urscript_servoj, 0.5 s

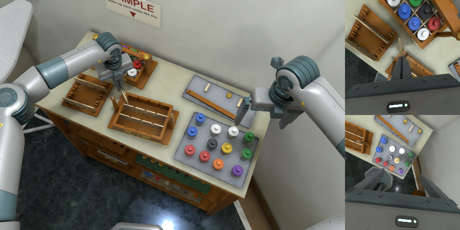R joints 132 60 -114 103 -68 98 -140, 537 -409 321, 0 0 -100, 0 -100 0, 128. L joints 93 14 -98 61 -83 85 -100, 751 87 105, 0 0 -100, 54 -84 0, 3. Torso joints 659. Base. Camera 175 -137 1087, 43 0 -90, 7 -100 3
servoj([2.2991, 1.0491, -1.9953, 1.7928, -1.1878, 1.7097, -2.4467]) # right
rq_move(0) # right
servoj([1.6282, 0.2451, -1.7183, 1.0722, -1.4560, 1.4754, -1.7504]) # left
rq_move(249) # left
set_torso([0.659])
set_base([0.000, 0.000, 0.0000])

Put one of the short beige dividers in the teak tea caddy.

servoj([1.6345, 0.1481, -1.6958, 1.1407, -1.4660, 1.4891, -2.0016]) # left
rq_move(254) # left
set_base([0.000, 0.000, 0.0004])
